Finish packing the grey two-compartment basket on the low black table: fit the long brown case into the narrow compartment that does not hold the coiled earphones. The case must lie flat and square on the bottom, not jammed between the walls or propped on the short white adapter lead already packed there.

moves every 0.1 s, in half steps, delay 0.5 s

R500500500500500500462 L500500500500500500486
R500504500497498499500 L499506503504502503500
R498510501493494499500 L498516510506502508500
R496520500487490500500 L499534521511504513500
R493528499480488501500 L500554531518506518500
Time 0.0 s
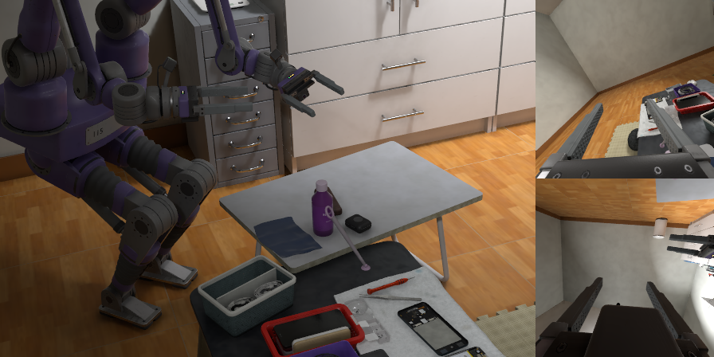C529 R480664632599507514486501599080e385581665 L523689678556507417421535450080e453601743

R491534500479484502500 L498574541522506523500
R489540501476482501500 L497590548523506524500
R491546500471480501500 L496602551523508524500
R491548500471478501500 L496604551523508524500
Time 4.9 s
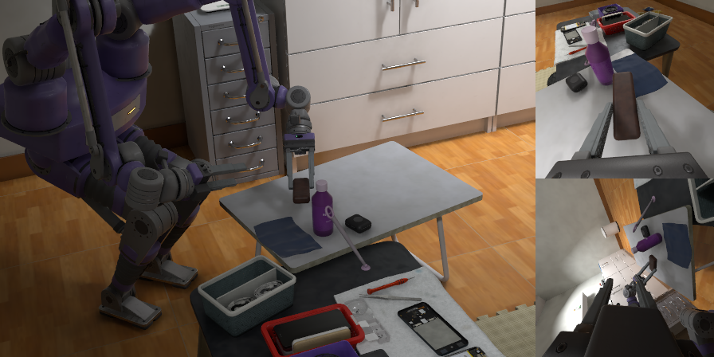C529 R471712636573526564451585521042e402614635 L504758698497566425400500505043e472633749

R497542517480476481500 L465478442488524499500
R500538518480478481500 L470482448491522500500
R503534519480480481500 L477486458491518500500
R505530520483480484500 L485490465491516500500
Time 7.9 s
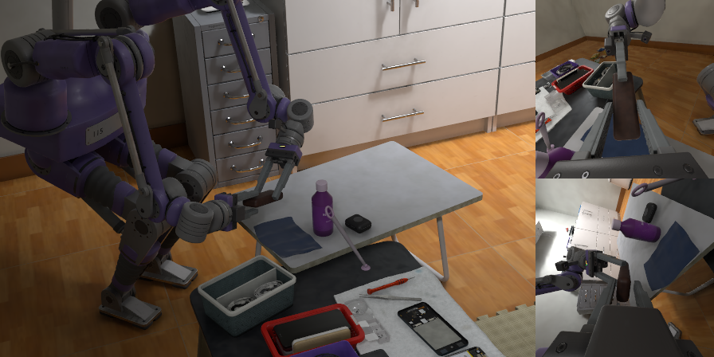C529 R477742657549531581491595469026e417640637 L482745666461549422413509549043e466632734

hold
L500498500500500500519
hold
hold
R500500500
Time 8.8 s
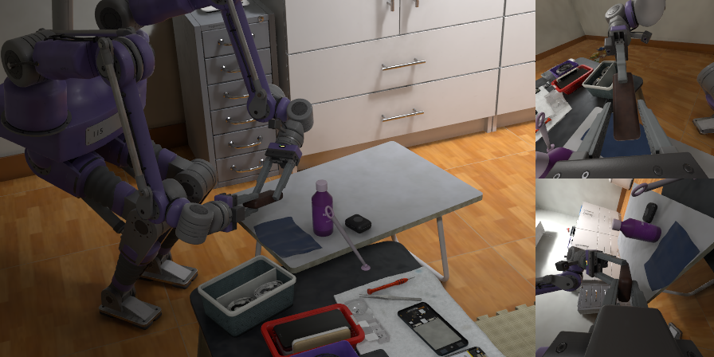C529 R477742657549531582492595469021e417641637 L482745666461550423413509549054e466632734

R485490469498500501500 L518472531
R480484450495506504500 L525454546
R477480435492510511500 L526442554
R474478419487514515500 L525440552
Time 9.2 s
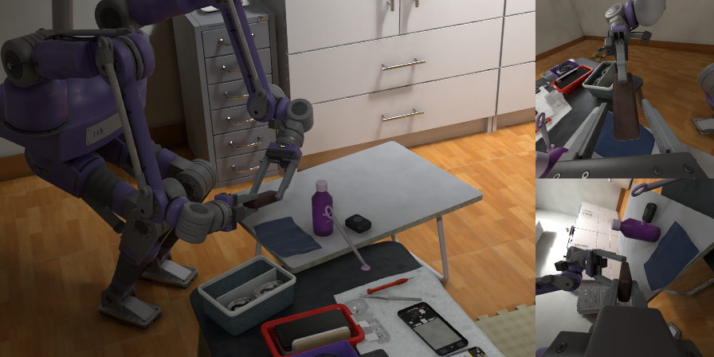C529 R477742657549531581491595469021e417641637 L483745666461549422413509549068e466632734

R471478409483518520500 L524442549
R470480403481520520500 L520454541
R474482401483520520500 L518468533
R478488406483520520500 L514482524
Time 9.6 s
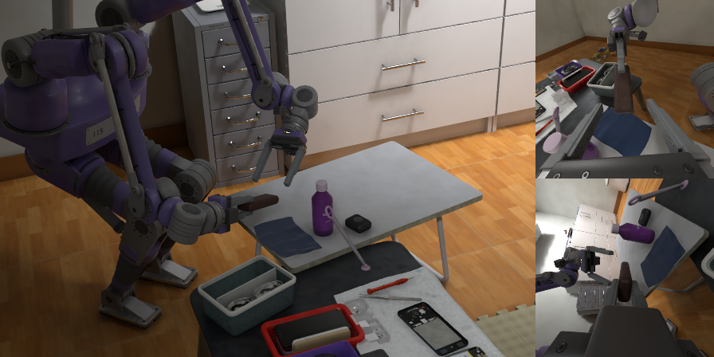C529 R474740649551534579488594467021e414638634 L487737674461550422413509549080e466626738

R480496414481520520500 L510492515
R484506432483518520500 L504496507
R490512452486516516500
R498516472486514513500
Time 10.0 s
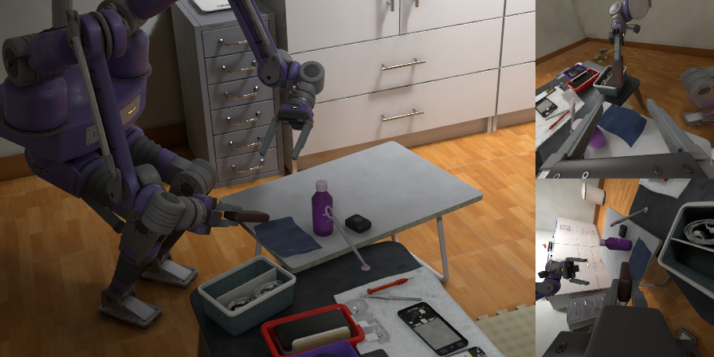C529 R467735628554551567470586459021e406625631 L492725685461550422413509549080e464616745

R500518487490510512500
R502516495495506507500
R502512499495504504500
hold
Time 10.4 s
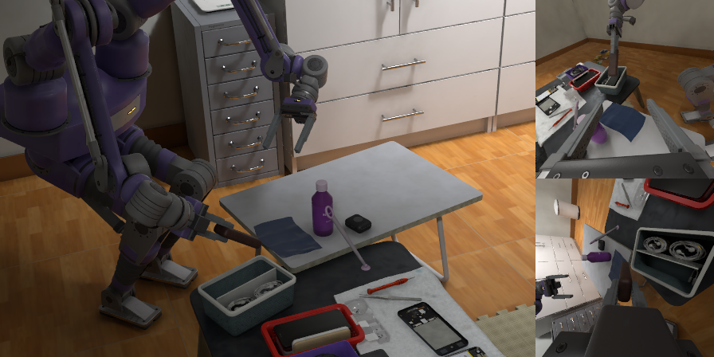C529 R463735611554567551451574454021e401618631 L494723688461550422413509549080e464614747

R500500500500502500500
hold
hold
R503512501
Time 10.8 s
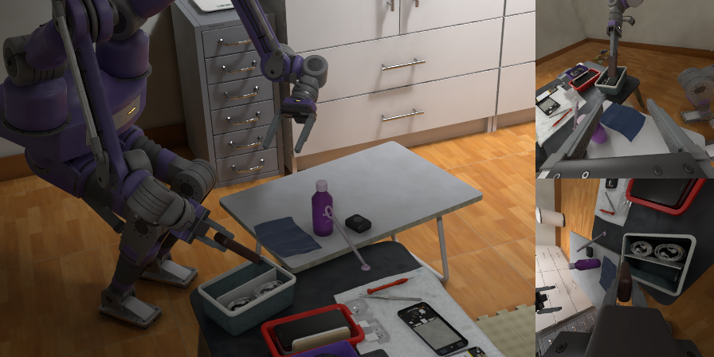C529 R463738608552574543443567453021e401616632 L494724688461550422413509549080e464614747

R508526503498502501500
R512540505
R511548508498502501500
R513554509496500502500
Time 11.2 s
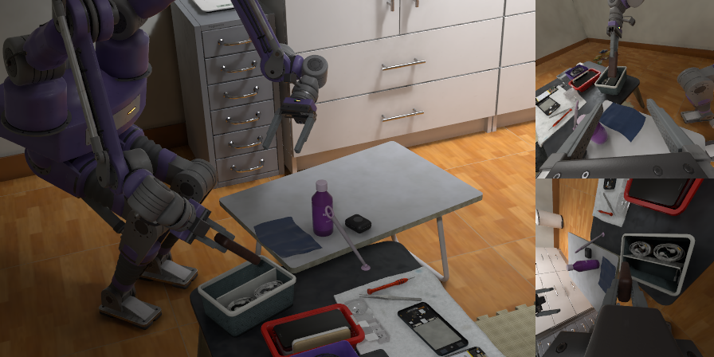C529 R463739608552574542442567453021e401616633 L493724688461550422413509549080e464614747

R513554509
R512546510499500503500
R512536510
R511524508
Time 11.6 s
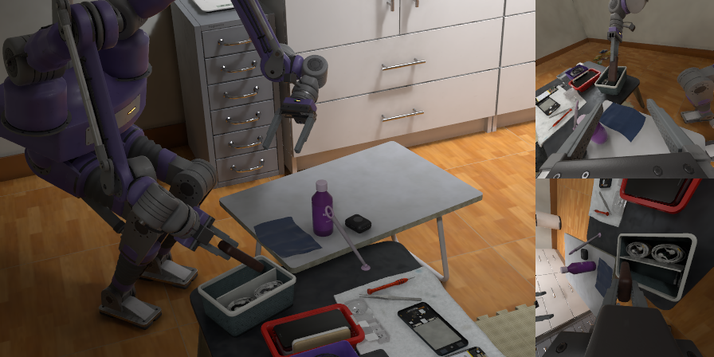C529 R465745609552575541441566453021e403620631 L493724688461550422413509549080e464614747

R509516505498500501540
R504508503498500501540
R501502502500500500540
R500500500500500500540
